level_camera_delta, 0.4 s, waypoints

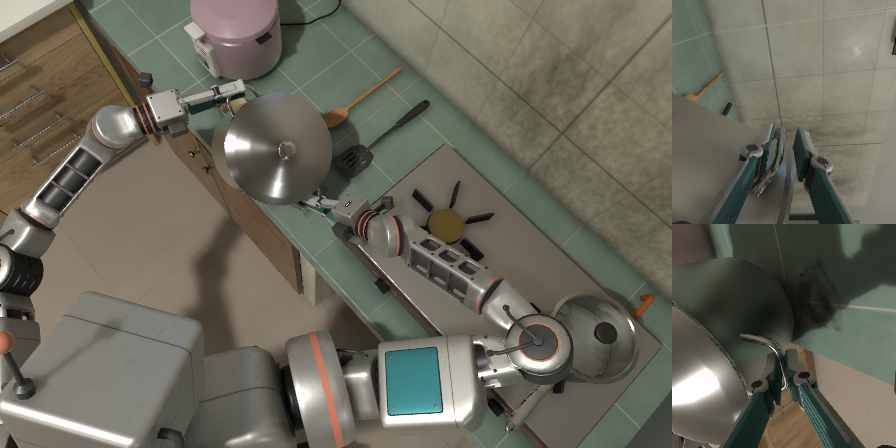R -15 1087 441, -66 57 50, 38 82 -43, 7. L -178 913 626, 90 8 43, 20 -95 -24, 25. Camera 1195, 4 94 34, 100 -4 0

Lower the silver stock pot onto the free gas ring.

R502501499499501500493 L501501495525500520500
